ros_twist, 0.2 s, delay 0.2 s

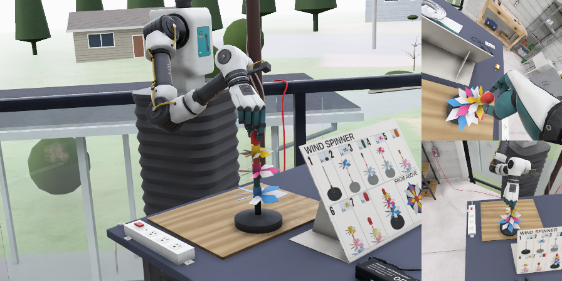R 488 -444 271, -1 -1 -100, 80 -60 0, 17, tips 16 24 124, 15 69 125, 6 43 66, -9 40 59, -22 39 53. Base. Camera 1102 -1669 595, -51 83 -24, 86 51 -6

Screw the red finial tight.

twist: {linear: {x: -0.003, y: 0.000, z: -0.002}, angular: {x: -0.01, y: 0.02, z: 1.83}}
gripper: {position: 0.018}
thumb: {thumb_x: -0.003, thumb_y: -0.009, thumb_z: 0.001}
index: {index_x: 0.001, index_y: 0.009, index_z: 0.001}
middle: {middle_x: 0.000, middle_y: 0.000, middle_z: 0.028}
ring: {ring_x: 0.000, ring_y: 0.000, ring_z: 0.010}
little: {little_x: -0.001, little_y: 0.000, little_z: 0.010}
cmd_vel: {linear: {x: 0.000, y: 0.000}, angular: {z: 0.00}}
